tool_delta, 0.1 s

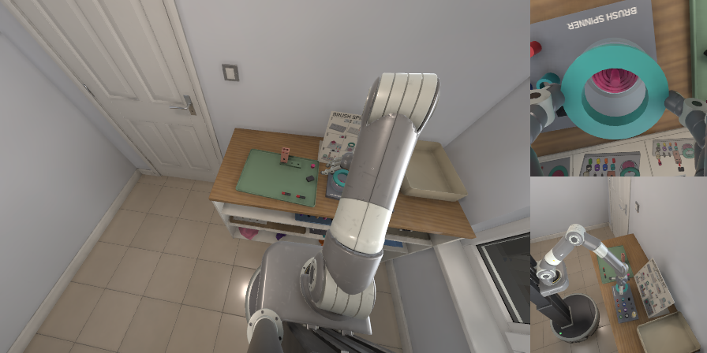R 409 762 515, -2 100 3, -85 -3 52, 98, tips 0 -66 176, 30 102 174, 0 56 178, -30 95 176. Base. Camera 1724, 0 83 56, 100 0 0

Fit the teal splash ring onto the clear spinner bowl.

R500501500503502500485t500514500i500506496m500480499r500500500
